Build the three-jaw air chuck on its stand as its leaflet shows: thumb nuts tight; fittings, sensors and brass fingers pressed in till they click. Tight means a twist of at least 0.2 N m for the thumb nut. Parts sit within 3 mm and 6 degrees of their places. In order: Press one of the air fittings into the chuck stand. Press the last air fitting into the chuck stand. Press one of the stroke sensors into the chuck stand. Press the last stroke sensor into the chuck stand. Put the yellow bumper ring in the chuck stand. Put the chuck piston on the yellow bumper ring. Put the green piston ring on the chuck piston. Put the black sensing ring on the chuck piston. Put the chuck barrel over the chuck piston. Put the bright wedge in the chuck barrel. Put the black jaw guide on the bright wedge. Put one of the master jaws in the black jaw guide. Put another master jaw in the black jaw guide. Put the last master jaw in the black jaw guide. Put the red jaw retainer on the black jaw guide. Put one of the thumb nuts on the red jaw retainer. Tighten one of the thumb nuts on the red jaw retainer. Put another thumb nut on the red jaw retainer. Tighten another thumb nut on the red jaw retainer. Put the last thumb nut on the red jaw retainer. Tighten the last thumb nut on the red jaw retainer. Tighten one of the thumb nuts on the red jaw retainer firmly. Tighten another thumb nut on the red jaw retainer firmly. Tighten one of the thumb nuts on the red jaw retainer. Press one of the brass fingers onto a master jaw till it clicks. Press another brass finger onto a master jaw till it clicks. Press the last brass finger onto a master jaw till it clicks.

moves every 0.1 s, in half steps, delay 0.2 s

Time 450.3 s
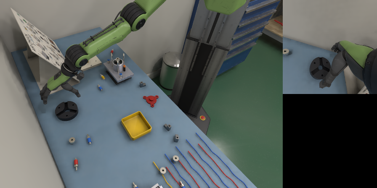C549 R421663385502600492405500470096t515478618i521615618m504616620r488616616e495596445

hold
R500500500
hold
hold
hold
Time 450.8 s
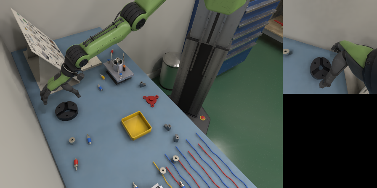C549 R421663385502600492405500470096t515478618i521615618m504616620r488616616e495596445

R503494495
R506488491
R506490493
hold
hold
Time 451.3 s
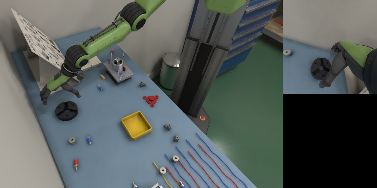C549 R421662384503600492405500470096t515478618i521615618m504616620r488616616e495597446

hold
R500504500
R500516498e500516500
R500532498e500536500
R500548498e500544500
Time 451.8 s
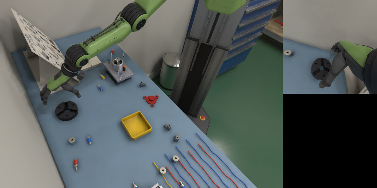C549 R421662384503600492405500470096t515478618i521615618m504616620r488616616e495598445

R500554500e499540496
R500552500e499538496
R500546500e500540498
R500542498e500544500
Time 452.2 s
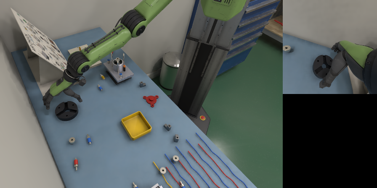C549 R421671383503600492405500470096t515478618i521615618m504616620r488616616e495605445

R500534498e501550504
R500520500e500538506
hold
hold
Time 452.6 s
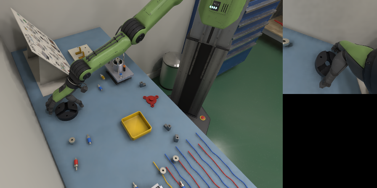C549 R422681383503600492405500470096t515478618i521615618m504616620r488616616e495617445

hold
hold
hold
hold
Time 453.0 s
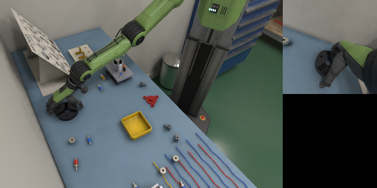C549 R421681383503600492405500470096t515478618i521615618m504616620r488616616e495617445

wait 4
Rt500505503i500496503m500494503r500495503
hold
Ri500495503m500495503r500495503
Rt500506503i500493504m500495503r500495503
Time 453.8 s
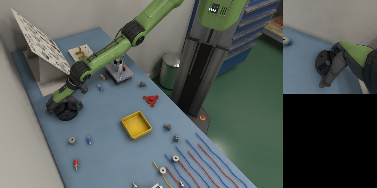C549 R421681383503600492405500470096t515478618i521615619m504615620r488615617e495617445

Ri500494503m500496502r500495502
Rt500505502i500494503m500495502r500495502
Rt500505502i500495502m500495501r500495501
Ri500499500r500494500
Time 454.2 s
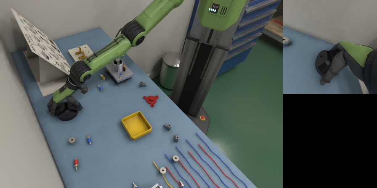C549 R421681383503600492405500470096t515486622i521607624m504607625r488607621e495617445

Rt500503501i500501500m500495500
Rt500499500m500495500r500496500
Rm500495500r500495500
Rt500515503i500490503r500498500
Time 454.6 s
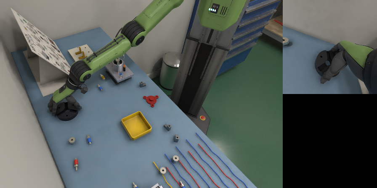C549 R421681383503600492405500470096t515488623i521606624m504602625r488601621e495617445

Rt501534505i499481505m500492501
Rt501548503i499474505m500487501
hold
Rt502546501i499471504m500483500r500498500
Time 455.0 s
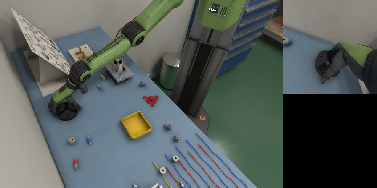C549 R422681383503600492405500470096t515490624i521605624m504602625r488598621e495616445

Rm501482500
hold
Rt503546501i499472504r500493501
R500498500
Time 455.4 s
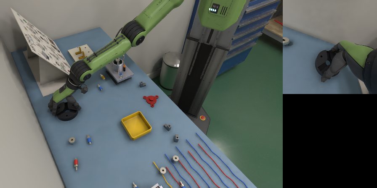C549 R422681383503600492405500470096t514492624i521604625m504602625r488598621e495616445

R500490500e500490502
R500476500e500474500
R500458500e500462500
R502446500e500460502
R502438500e500460506
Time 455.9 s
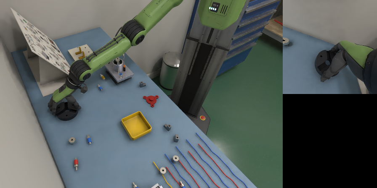C549 R421678383503600492405500470096t516492624i521604625m504601625r487596622e495612445

R500442500t500546501e499458504
R500450500e500456500
R500452500e500456500
R500452500e500456500
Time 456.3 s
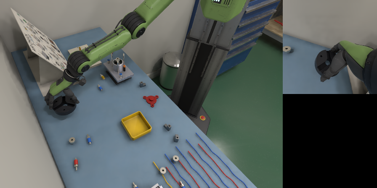C549 R422668383502600492405500470096t516492624i521604625m504601625r487596622e495606446

R500452500e500456500
R502456500e500456500
R502454500t499546501r501496500e500456500
R502452500e500454500
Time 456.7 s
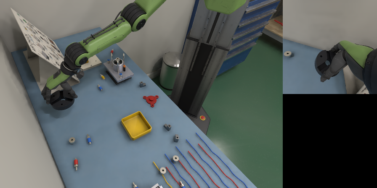C549 R421658383502600492405500470096t516491624i521603625m504601626r487595622e495596446

R500452500e500454498
R500452500e500456500
R502458500e500456498
R502468500e499454496
